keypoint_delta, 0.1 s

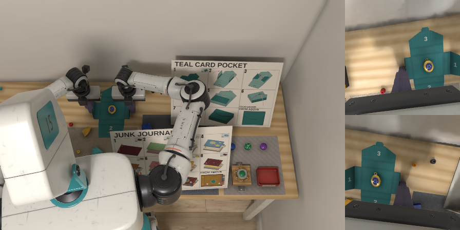R -180 1339 670, 0 100 0, 100 0 0, 0. L -359 1339 671, 0 100 0, 100 0 1, 0. Base. Camera 2151, -1 90 43, 100 1 0

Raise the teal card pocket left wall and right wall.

R496499500496500500505500500 L504499500505500500496500500
